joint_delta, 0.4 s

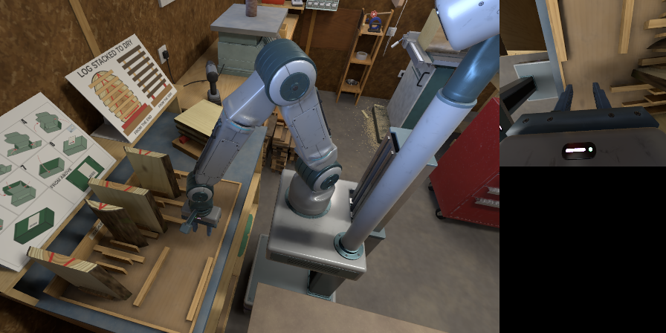R joints -40 21 -9 132 10 22 113, 388 203 116, 8 6 -100, 100 -1 8, 38. Torso joints 599. Base. Camera 160 547 844, 14 -67 -73, -97 -23 2

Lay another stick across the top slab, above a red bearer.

R368588496404504551623500 B500500500
